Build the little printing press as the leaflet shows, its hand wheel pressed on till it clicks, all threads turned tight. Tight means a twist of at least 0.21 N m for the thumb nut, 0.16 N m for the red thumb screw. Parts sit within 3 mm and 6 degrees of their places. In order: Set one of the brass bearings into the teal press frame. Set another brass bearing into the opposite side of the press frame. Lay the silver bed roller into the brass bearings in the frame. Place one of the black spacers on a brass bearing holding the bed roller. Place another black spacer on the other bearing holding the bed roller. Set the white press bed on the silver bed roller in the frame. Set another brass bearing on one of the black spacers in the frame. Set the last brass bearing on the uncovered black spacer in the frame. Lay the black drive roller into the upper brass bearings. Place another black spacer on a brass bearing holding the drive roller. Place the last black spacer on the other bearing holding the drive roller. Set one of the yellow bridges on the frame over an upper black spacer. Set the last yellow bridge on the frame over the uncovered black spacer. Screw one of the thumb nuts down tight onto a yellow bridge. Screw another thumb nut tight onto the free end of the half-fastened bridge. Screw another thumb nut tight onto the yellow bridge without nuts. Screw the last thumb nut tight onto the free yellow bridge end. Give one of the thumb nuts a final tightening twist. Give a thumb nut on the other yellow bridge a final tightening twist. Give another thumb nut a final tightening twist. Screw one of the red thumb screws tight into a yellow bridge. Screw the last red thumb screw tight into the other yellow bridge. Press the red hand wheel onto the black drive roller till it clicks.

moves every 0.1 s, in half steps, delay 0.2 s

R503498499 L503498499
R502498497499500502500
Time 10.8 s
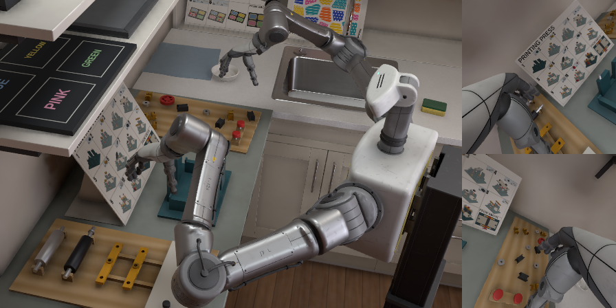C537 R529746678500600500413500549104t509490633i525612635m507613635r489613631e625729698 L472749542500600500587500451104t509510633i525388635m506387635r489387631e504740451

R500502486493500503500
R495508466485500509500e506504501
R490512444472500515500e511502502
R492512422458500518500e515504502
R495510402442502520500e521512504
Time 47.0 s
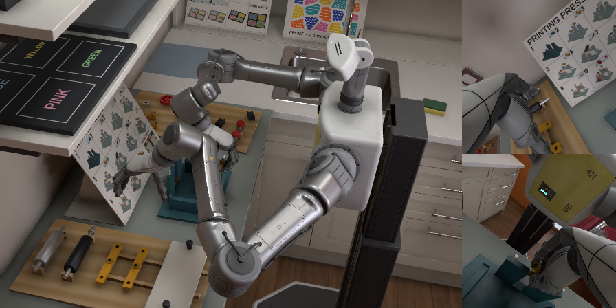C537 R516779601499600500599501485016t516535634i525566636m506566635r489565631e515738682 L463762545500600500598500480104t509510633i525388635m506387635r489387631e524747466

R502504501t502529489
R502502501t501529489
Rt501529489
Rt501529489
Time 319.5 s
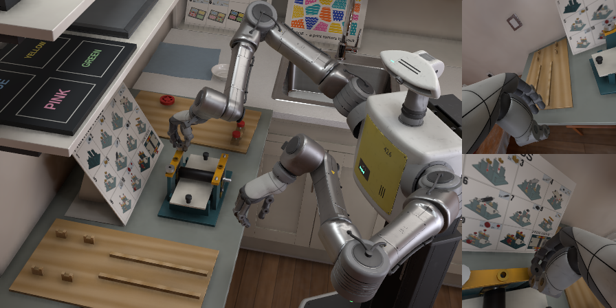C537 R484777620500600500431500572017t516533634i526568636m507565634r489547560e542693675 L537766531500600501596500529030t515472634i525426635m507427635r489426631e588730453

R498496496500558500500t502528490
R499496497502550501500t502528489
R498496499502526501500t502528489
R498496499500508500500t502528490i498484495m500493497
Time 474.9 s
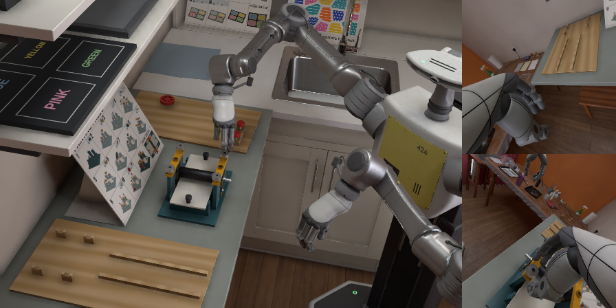C537 R520768618499600500503500400042t514522634i526580636m507580635r489543571e574708709 L575767512500600501585500553030t515472634i525426635m507427635r489426631e645730451

R526522616501514498500e582556549
R527528614503514499500e587554543
R527530611502514501500e581548532
R525536610503514499500e577540525
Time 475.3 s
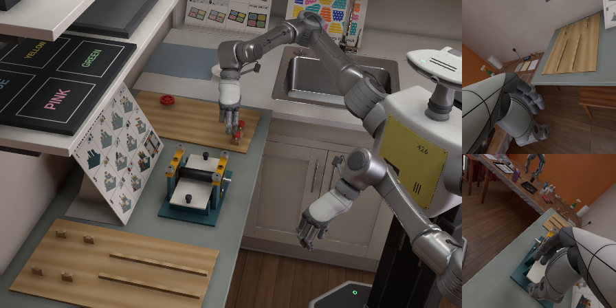C537 R524769642500600500493500400043t514521634i526580636m507581635r489543571e592719721 L575766512500600501585500553030t515472634i525426635m507427635r489426631e645730451

R524540605501512498500e569532518
R520546585501510498500e550516510
R514546561e535492505
R510538532503502499500e512474500
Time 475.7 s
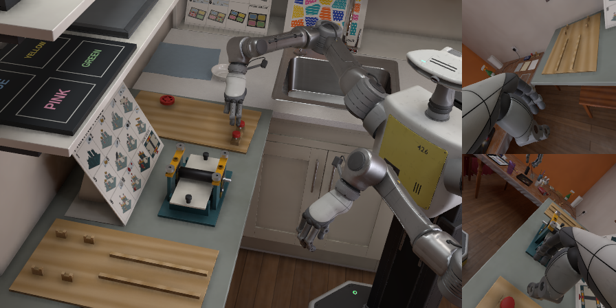C537 R529777665500600499483499401043t514521634i526580636m507581635r489543571e609729727 L575767512500600501585500553030t515472634i525426635m507427635r489426631e646730451

R507528511e503480499
R503512502e494490499
Re494494499
hold
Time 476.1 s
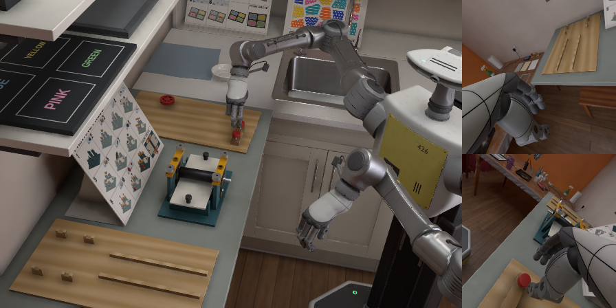C537 R531785673500600500480500402043t514521634i526580636m507581635r489543571e614727728 L575767512500600500585500553030t515472634i525426635m507427635r489426631e646730451

hold
R503508499
R502522501e494488499
R502536501e486476496
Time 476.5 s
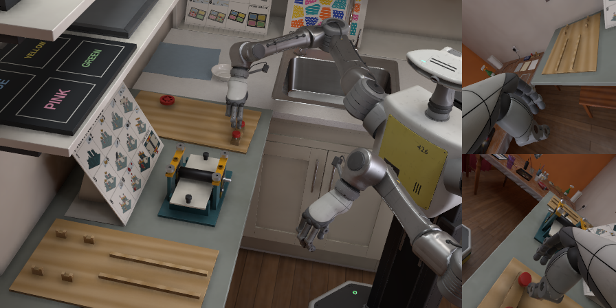C537 R531786674500600500481500402043t514521634i526580636m507581635r489543571e614726727 L575766512500600500585500553030t515472634i525426635m507427635r489426631e645730451

R502546501e486478496
R502546501499502502500e484480495
R502536501e483478494
R503524499
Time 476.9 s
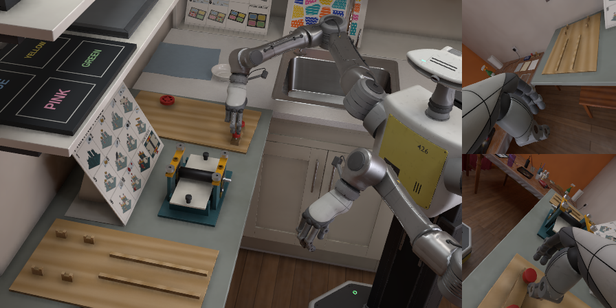C537 R530793674500600500481500402043t514521634i526580636m507581635r489543571e612723727 L575767512500600500585500553030t515472634i525426635m507427635r489426631e646730451

R503512499
R503504499
hold
hold
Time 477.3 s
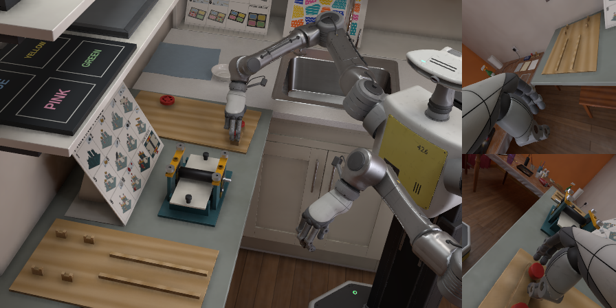C537 R530800674500600500480500402043t514521634i526580636m507581635r489543571e610720726 L575766512500600500585500553030t515472634i525426635m507427635r489426631e646730451

Rt500502500i500497500m499498500
Rt501505500i500494500m499495500
Rt501508501i500494500m500492500
Ri500494500m500495500
Rt501504500i500494500m500495500
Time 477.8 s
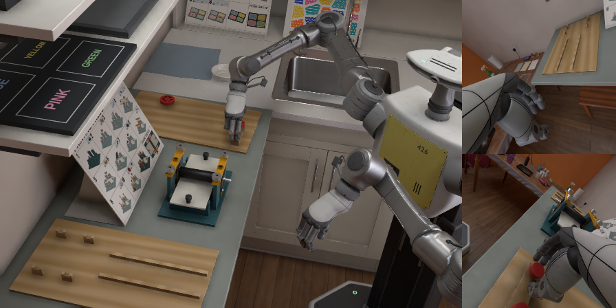C537 R530800674500600500480500402040t514522634i526578636m507579635r489543571e610720726 L575766512500600500585500553030t515472634i525426635m507427635r489426631e646730451

Ri500498500m500499500
Rt501508498i499496499m500496499r500500499
Rt501515496i499493498m500494498r500500497
Rt501512497
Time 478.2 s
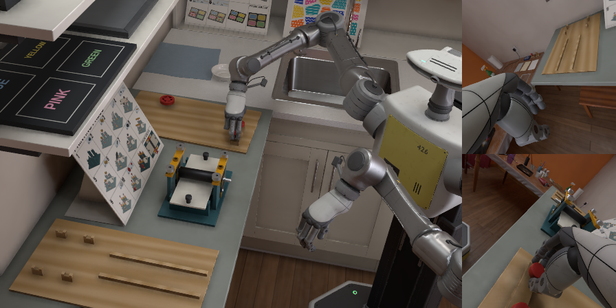C537 R530800674500600500480500402026t515529634i526571636m507572635r489543571e610720726 L575766512500600500585500553030t515472634i525426635m507427635r489426631e646730451

Rt501513497i499492498m500494498r500500497
Rt501513496r500500497
Rt501514497i499491498m500493498r500500497
Rt501513497i499492498m500494498r500500497
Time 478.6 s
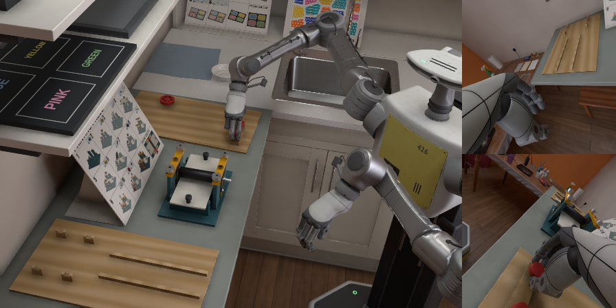C537 R530800674500600500480500402023t515532634i526570636m507570635r489543568e610720726 L575766512500600500585500553030t515472634i525426635m507427635r489426631e646730451

R503494499t500512497r500501497
R503482499t500511497i499494498m499495498r500501497
R504464498t500509498i499495499m499496499r500501497
R501434494t500508498i499496499m500497499r500501498
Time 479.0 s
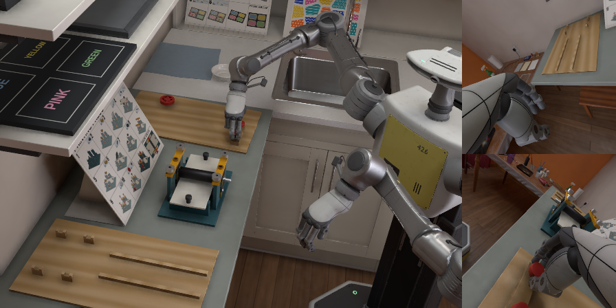C537 R530800674500600500480500402022t515532634i526570636m507570635r489544564e610720726 L575766512500600500585500553030t515472634i525426635m507427635r489426631e646730451

R492410486502496501500t500507498r500502499
R474406462500490500500t500507498
R455416436500484500500t500507499
R441432418501476498500t500508498i499495498
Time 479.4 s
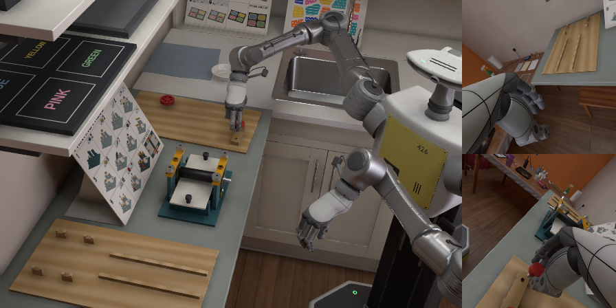C537 R530787673499600500481500402023t515531634i526570636m507570635r489546561e612719726 L575766512500600500585500553030t515472634i525426635m507427635r489426631e646730451

R434448409501470498500t500509498
R434458406500466500500t500509498
R435462405499464502500t500510498m500496499
R435466405499464502500t500511497i499494499m500495498
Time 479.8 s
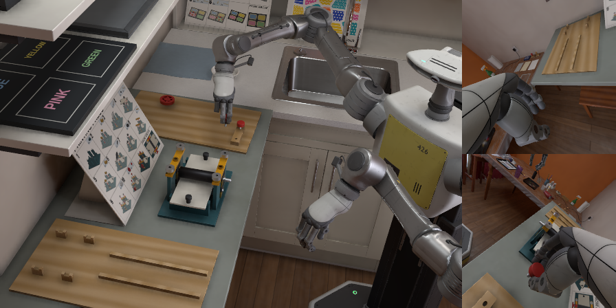C537 R517772657500600501497501400023t515531634i526570635m507570635r489546561e592713720 L575767512500600500585500553030t515472634i525426635m507427635r489426631e645730451

R435470405500464500500t500511497r500500499
R433474404500464500500t500510497e389462390
R431478403499464502500t500510497m500496498e397466378
R430480404501466503500t500509498
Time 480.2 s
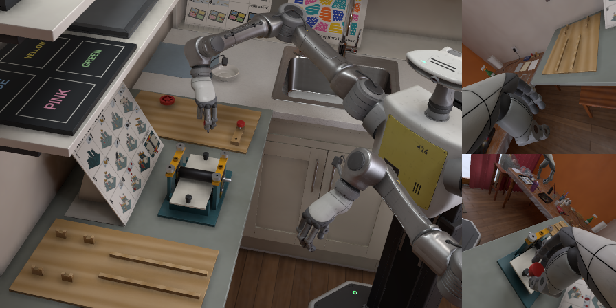C537 R503766636500600500524500403023t515531634i526570636m507570635r489546561e567706703 L575766512499600500585500553030t515472634i525426635m507427635r489426631e645730451

R434490406502470501500t500510498
R445502418501476503500t500511497
R458514436499482502500t500512497
R476520463t500511497
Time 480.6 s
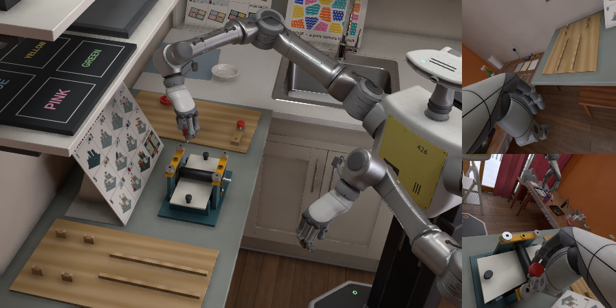C537 R487762616500600500548500412023t515531634i526570636m507570635r489546560e547701676 L575767512499600500585500553030t515472634i525426635m507427635r489426631e645730451

R492520486501498503500t500511497
R501510498t500510497
Rt500510497
R503498499t500511497
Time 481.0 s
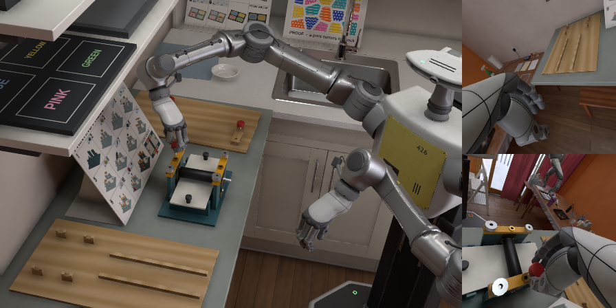C537 R480766606500600500555500417023t515531634i526570636m507570635r489546560e540705664 L575767512500600501585500553030t515472634i525426635m507427635r489426631e645730451

Rt500513497i499493498m499495499
R503498499500500500500t500514496m499494498
R504502500498500499500t500514496
R506506499497500498500t500513497
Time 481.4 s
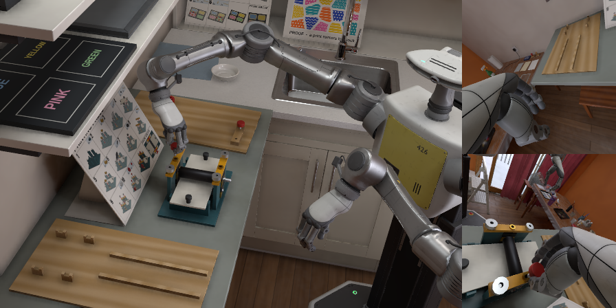C537 R480767606499600500555501417022t515531634i526570636m507570635r489546560e540705664 L575766512500600500585500553030t515472634i525426635m507427635r489426631e645730451

R504512498495500497500t500512497m500495498e490524494
R504516498t500512497e487526494
R503514499t500512497e492522497
R503510499t500511497i499494498m500496499e492516495
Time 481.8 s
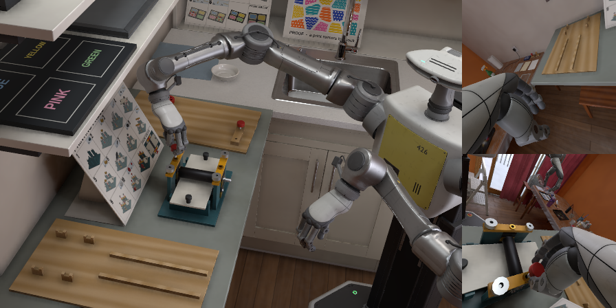C537 R480769606501600498555498417022t515532634i526570636m506570635r489546560e539707664 L575766512500600500585500553030t515472634i525426635m507427635r489426631e645730451

R504506500t499511497e494512494
R504502500t499511497
Rt499511497
Rt499511497
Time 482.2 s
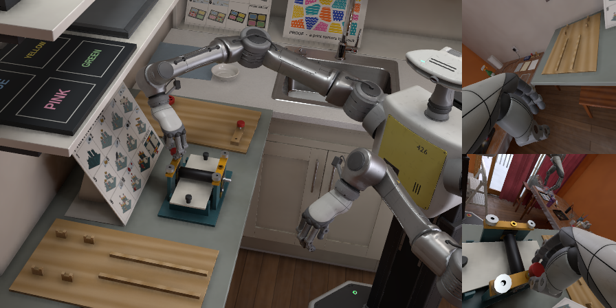C537 R480772606502600498555497417022t515531634i526570635m506570635r489546560e539710665 L575766512500600500585500553030t515472634i525426635m507427635r489426631e645730451

Rt499511497m500495498
Rt499512497i499493498
R504498498t499512497
R504502498502500501500t499512497
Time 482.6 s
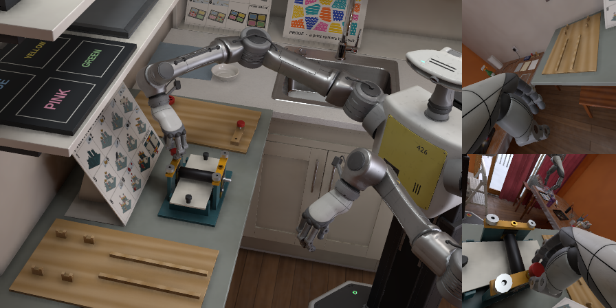C537 R480772606501600498555497417022t515531634i526570635m506570635r489546560e539711665 L575766512500600500585500553030t515472634i525426635m507427635r489426631e645730451

R504506498503500502500t499512497
R506508499503500502500t499512497
R506506499503502502500t499512497
R503502499502514501500t499512497
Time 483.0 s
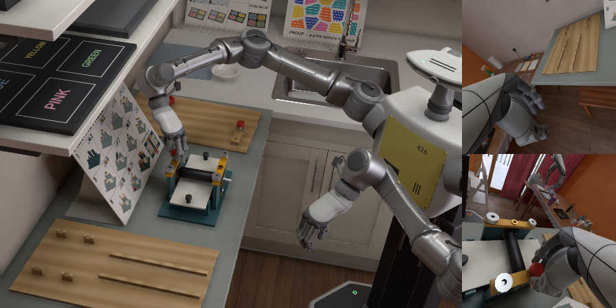C537 R480773606501600499555499417022t515532634i526570635m506570635r489546560e539711665 L575766512500600500585500553030t515472634i525426635m507427635r489426631e645730451

R503502499500534500500t499512497
R502502501500570500500t499513497
R501502503502600501500t499513497e548470577
R502502504501608503500t499513496
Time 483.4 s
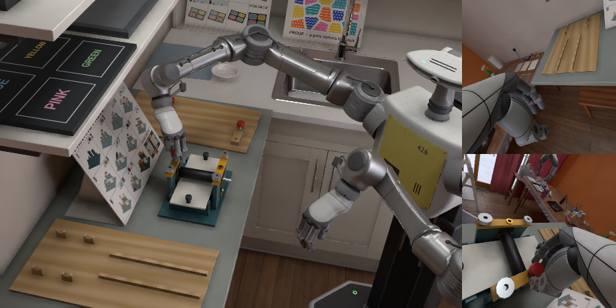C537 R480774606500600501539500408022t515531634i526570635m506569634r489546560e540710668 L575767512500600501585500553030t515472634i525426635m507427635r489426631e645730451

R502504504499600502500t499512496i498492498e548466556
R501504503499590502500t499511497
R502502501499582502500t499513496m500494498e528474523
R502502501498576503500t499516496i498490498m500493498
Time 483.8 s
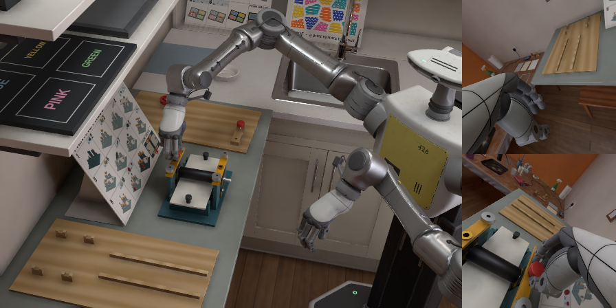C537 R480774606501600502466502406022t516532634i526570635m506570635r489546560e551703683 L576766512499600501585500553030t515472634i525426635m507427635r489426631e645730451

R502504501498574503500t499517495e507512516
R503504502499582502500t499517495m500494498e493534512
R502504501499590502500t499516496i498492498m500495499
R502504501501600503500t499513497i498494498m500496499
